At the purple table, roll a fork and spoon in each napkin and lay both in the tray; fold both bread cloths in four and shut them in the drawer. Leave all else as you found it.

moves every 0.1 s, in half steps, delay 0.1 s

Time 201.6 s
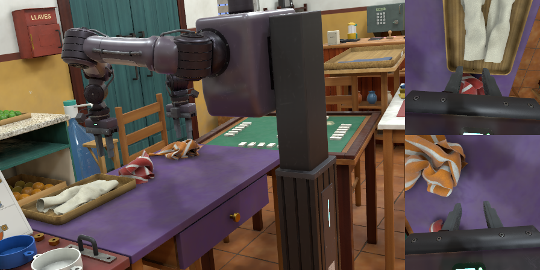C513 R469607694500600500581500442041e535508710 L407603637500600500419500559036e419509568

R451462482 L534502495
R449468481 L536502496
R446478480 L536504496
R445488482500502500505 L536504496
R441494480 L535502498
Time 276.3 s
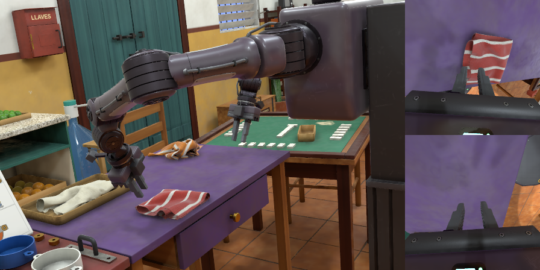C513 R519611673470591473577507437030e608516678 L444612568522587543535451580019e471523480

R479496488502514494500 L501494526494466498500
R479496488502514494500 L501494526494466498500e493500512
R477496487502514494500 L503494522493468495500e491496518
R476496489502514494500 L502494524493468495503
R479494488502512494500 L502494524494468498500
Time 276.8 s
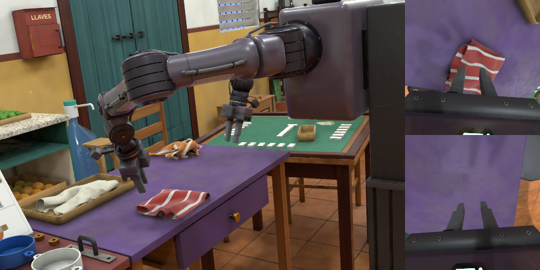C513 R512610670472594479568504427030e601516678 L444611575512590542506457590025e470523482

R479494488503512497500 L502494524494468498500
R479494488503514497500 L502494524492468497500
R479496488502514494500 L503494522492466497503
R479496488502512494500 L502494524495466496500
R477494487502512494500 L502494524493468495500
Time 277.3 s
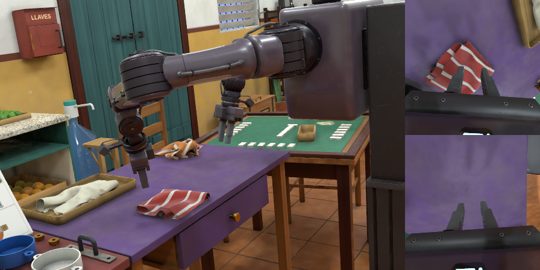C513 R505609667474595485558503419030e593515677 L444610582501592538476463590031e468524488

R479494488502514494500 L503496522492468497500
R479496488502514494500 L503494522494468498503
R479496488502514494500 L505494523492468497500
R479494486502512494500 L505494523492468497500e490494545
R479494488502512494500 L503492522494468498500
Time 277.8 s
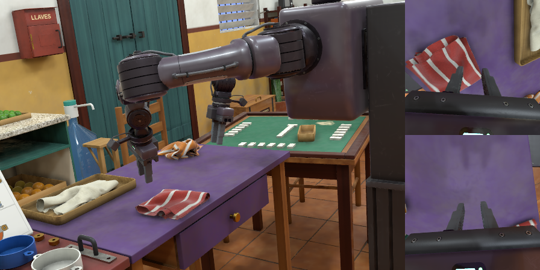C513 R499608664478597490548501412030e584515675 L445609589493595531448470580034e466524497

R479496488504514495500 L503494522493466495504
R479496488504514495500 L505494523493466495500
R479494488502514494500 L505494523492468497500
R479494488502514494500 L505494521492468497500
R479494488502512494500 L505494521492468497503
